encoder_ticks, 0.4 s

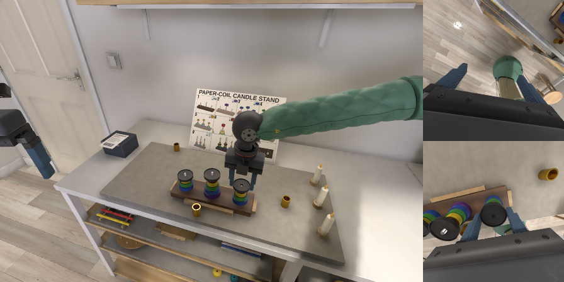R joints 107 43 -113 126 -86 74 -80, 602 -117 118, 0 0 -100, -34 -94 0, 55. L joints 124 81 -98 140 -67 102 -119, 447 364 326, 0 0 -100, 0 -100 0, 110. Torso joints 606. Camera 149 -1 585, 83 -3 -55, -4 -100 0
3271,2536,761,3481,1068,2885,1135,55,3460,2969,931,3641,1285,3206,696,110,606

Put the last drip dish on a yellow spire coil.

3263,2535,758,3481,1059,2881,1138,45,3460,2968,931,3641,1285,3206,696,110,606
